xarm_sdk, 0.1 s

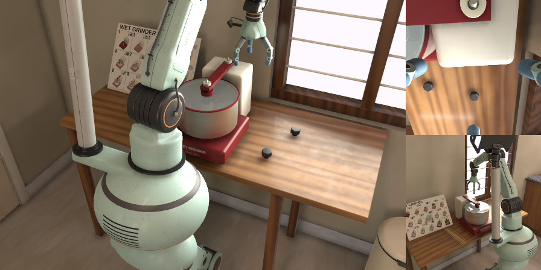R 511 -74 287, 0 1 -100, 84 -55 -1, 112, tips 0 -66 146, 55 32 146, -55 32 146. Base. Camera -790 -527 979, 71 36 -61, 44 -90 -2
arm.set_servo_cartesian([511.0, -74.4, 287.1, -179.7, -0.4, 56.6])
arm.set_gripper_position(670)
arm.move_thumb(0.0, -65.6, 146.5)
arm.move_index(54.9, 31.7, 146.4)
arm.move_middle(-54.6, 31.7, 146.4)
base.move(0.0, 0.0, 0.0)

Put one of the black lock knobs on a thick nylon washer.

arm.set_servo_cartesian([509.4, -122.3, 267.9, -180.1, 0.1, 71.4])
arm.set_gripper_position(565)
arm.move_thumb(0.0, -59.2, 146.6)
arm.move_index(44.5, 25.8, 146.5)
arm.move_middle(-44.2, 25.7, 146.5)
base.move(0.0, 0.2, 0.0)
